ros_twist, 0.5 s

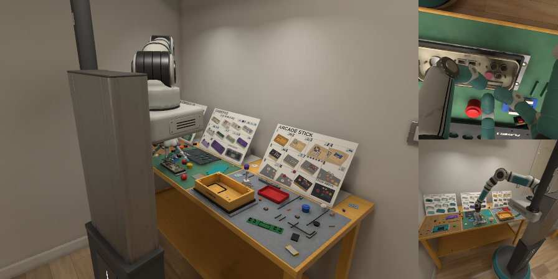R 420 436 899, 0 0 -100, 79 61 0, 15, tips 0 -16 132, 112 -37 129, 9 12 132, -9 12 133, -111 -36 130. Base. Camera -382 -659 1465, 68 66 -31, 70 -72 1

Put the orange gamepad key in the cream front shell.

twist: {linear: {x: 0.000, y: -0.001, z: 0.005}, angular: {x: 0.00, y: 0.00, z: 0.00}}
gripper: {position: 0.018}
thumb: {thumb_x: 0.000, thumb_y: -0.004, thumb_z: 0.000}
index: {index_x: 0.000, index_y: 0.000, index_z: 0.000}
middle: {middle_x: 0.002, middle_y: 0.002, middle_z: -0.001}
ring: {ring_x: -0.001, ring_y: 0.003, ring_z: -0.001}
little: {little_x: -0.004, little_y: -0.002, little_z: -0.004}
cmd_vel: {linear: {x: 0.000, y: 0.000}, angular: {z: 0.000}}
